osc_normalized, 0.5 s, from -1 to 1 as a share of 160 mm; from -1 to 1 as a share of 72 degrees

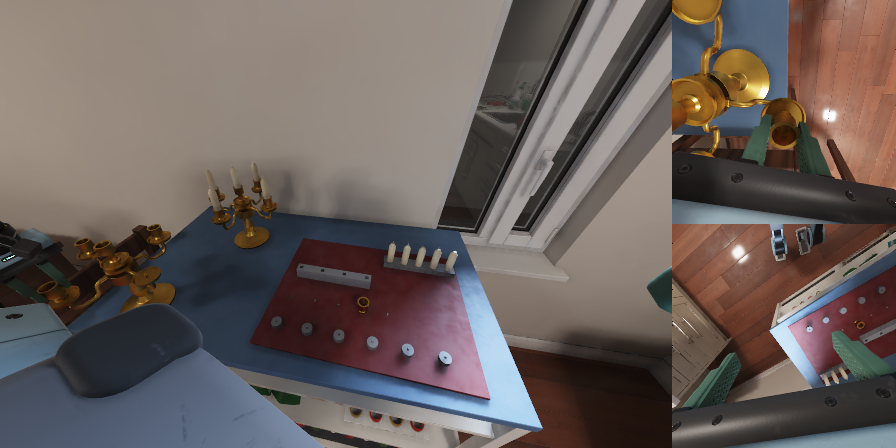R 335 -146 480, 0 0 -100, 0 100 0, 110. L 123 710 195, 4 0 -100, -99 -12 -4, 30. Base. Head 30 36. Camera 166 44 585, 70 40 -59, 50 -87 0

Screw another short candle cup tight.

[0.000, 0.000, 0.000, 0.000, 0.000, 0.000, -1.00, 0.006, -0.001, -0.001, 0.028, -0.001, -0.820, 1.00, 0.000, 0.000, 0.000, 0.000, 0.000]
